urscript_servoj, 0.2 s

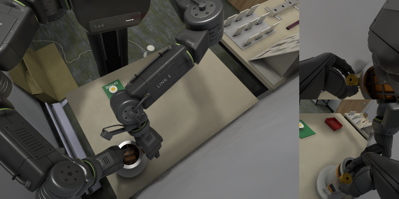R joints 91 36 -97 65 130 -76 -81, 571 -164 170, 0 0 -100, -24 97 0, 22, tips 14 22 105, 20 57 106, 5 57 105, -8 36 47, -18 35 43. L joints 103 -2 -114 75 71 -78 106, 586 -55 170, 1 0 -100, -91 -41 -1, 22, tips 11 -21 104, 20 -55 106, 5 -55 105, -9 -36 47, -19 -35 43. Torso joints 718. Base. Camera 640 -125 722, -35 24 -90, 38 92 10
servoj([1.5806, 0.6331, -1.6922, 1.1405, 2.2664, -1.3264, -1.4206]) # right
rq_move(186) # right
set_thumb([0.014, 0.022, 0.105]) # right
set_index([0.020, 0.057, 0.106]) # right
set_middle([0.005, 0.057, 0.105]) # right
set_ring([-0.008, 0.036, 0.047]) # right
set_little([-0.018, 0.035, 0.043]) # right
servoj([1.7923, -0.0406, -1.9832, 1.3009, 1.2443, -1.3639, 1.8487]) # left
rq_move(186) # left
set_thumb([0.011, -0.021, 0.104]) # left
set_index([0.020, -0.055, 0.106]) # left
set_middle([0.005, -0.055, 0.105]) # left
set_ring([-0.009, -0.036, 0.047]) # left
set_little([-0.019, -0.035, 0.043]) # left
set_torso([0.718])
set_base([0.000, 0.000, 0.0000])

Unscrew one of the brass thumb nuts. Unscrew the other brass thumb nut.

servoj([1.6029, 0.7016, -1.7190, 1.2645, 2.2282, -1.1759, -1.2141]) # right
rq_move(177) # right
set_thumb([0.014, 0.021, 0.105]) # right
set_index([0.020, 0.059, 0.106]) # right
set_middle([0.005, 0.059, 0.105]) # right
set_ring([-0.008, 0.036, 0.048]) # right
servoj([1.7900, 0.0280, -1.9642, 1.3776, 1.1926, -1.2670, 1.7071]) # left
rq_move(175) # left
set_thumb([0.011, -0.020, 0.105]) # left
set_index([0.020, -0.058, 0.106]) # left
set_middle([0.005, -0.057, 0.105]) # left
set_little([-0.018, -0.035, 0.043]) # left
